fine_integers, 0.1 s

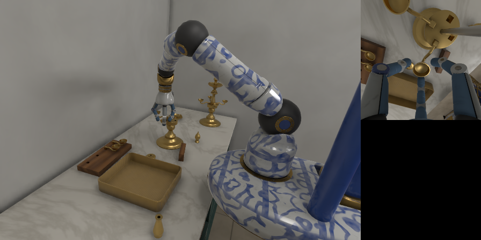R 522 -214 168, 1 -4 -100, -100 6 -1, 48, tips 0 -32 147, 28 16 147, -27 16 147. Base. Camera 150 614 555, 30 -87 -39, -93 -36 7
52203,-21407,16780,21451,-22730,527,4771,0,-3165,14656,2796,1601,14690,-2716,1636,14697,0,0,0

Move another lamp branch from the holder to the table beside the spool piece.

52226,-21405,18354,21584,-22675,636,4656,0,-3109,14651,2671,1598,14692,-2715,1535,14697,-18,-8,-1
